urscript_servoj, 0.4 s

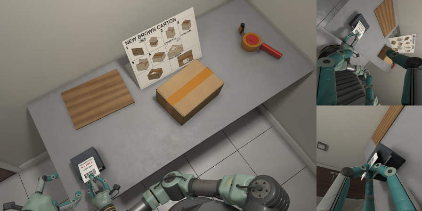R joints 45 -7 -71 66 0 -116 -50, 638 -10 123, 85 -48 -21, -18 10 -98, 0, tips 0 -8 147, 6 4 146, -6 4 146. L joints 107 26 -87 66 -88 95 -27, 612 70 426, 9 -54 -84, 73 -53 42, 88, tips 0 52 146, 45 -26 147, -45 -26 147. Torso joints 422. Base. Camera 314 -13 1252, 19 -35 -92, -88 -47 0
servoj([0.7813, -0.1294, -1.2419, 1.1455, 0.0038, -2.0284, -0.8733]) # right
rq_move(255) # right
set_thumb([0.000, -0.008, 0.147]) # right
set_index([0.006, 0.004, 0.146]) # right
set_middle([-0.006, 0.004, 0.146]) # right
servoj([1.8692, 0.4544, -1.5232, 1.1496, -1.5367, 1.6572, -0.4757]) # left
rq_move(97) # left
set_thumb([0.000, 0.052, 0.146]) # left
set_index([0.045, -0.026, 0.147]) # left
set_middle([-0.045, -0.026, 0.147]) # left
set_torso([0.422])
set_base([0.000, 0.000, 0.0000])

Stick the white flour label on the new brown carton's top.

servoj([0.8001, -0.1199, -1.1994, 1.2761, 0.0561, -2.1397, -0.9265]) # right
set_thumb([0.000, 0.001, 0.143]) # right
set_index([-0.003, -0.002, 0.140]) # right
set_middle([0.004, -0.002, 0.141]) # right
servoj([1.8700, 0.4534, -1.5235, 1.1482, -1.5366, 1.6586, -0.4764]) # left
rq_move(95) # left
set_thumb([0.000, 0.053, 0.146]) # left
set_base([0.000, 0.000, -0.0001])
